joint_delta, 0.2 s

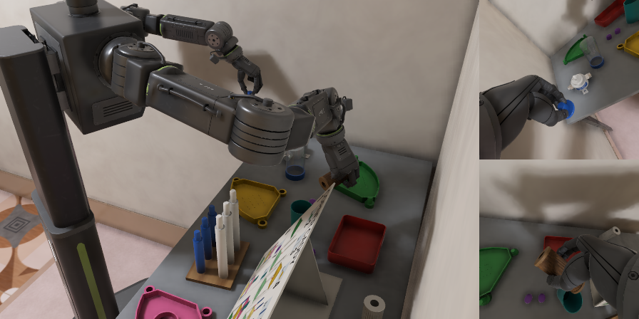R joints 74 80 -92 110 61 -74 134, 463 -415 169, 25 36 -90, 1 -93 -37, 33, tips 13 17 104, 20 62 105, 6 63 105, -9 36 47, -18 35 42. L joints 70 40 -82 100 67 -51 12, 537 66 183, 0 0 -100, -64 77 0, 8, tips 13 -29 104, 20 -50 105, 6 -49 105, -9 -36 47, -18 -35 43. Torso joints 804. Base. Camera -228 -1019 810, 46 69 -55, 82 -57 -3

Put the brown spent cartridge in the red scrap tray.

R461455492377517459499485t502519495i499489498m499490497r500499500l500500500 L500499500499501500499492t503484494i498512495m500506497r500501500l500500500 B500500500
